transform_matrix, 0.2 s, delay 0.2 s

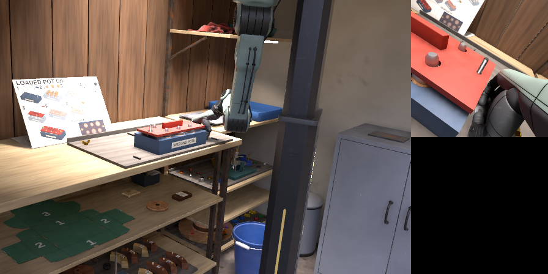R 394 -449 9, 6 16 -99, 96 -26 2, 7, tips 23 36 128, 24 72 131, 8 53 82, -13 49 74. Base. Camera -223 1355 528, 29 -92 -25, -94 -32 8
matrix: 0.256 0.965 0.062 0.394 0.951 -0.263 0.161 -0.449 0.171 0.018 -0.985 0.009; gripper: 0.007; thumb: 0.023 0.036 0.128; index: 0.024 0.072 0.131; middle: 0.008 0.053 0.082; ring: -0.013 0.049 0.074
base: 0.000 0.000 0.000

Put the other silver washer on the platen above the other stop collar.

matrix: 0.256 0.965 0.062 0.394 0.951 -0.263 0.163 -0.449 0.174 0.017 -0.985 0.018; gripper: 0.000; thumb: 0.024 0.045 0.125; index: 0.026 0.063 0.126; middle: 0.008 0.053 0.077; ring: -0.013 0.050 0.070
base: 0.000 0.000 -0.001
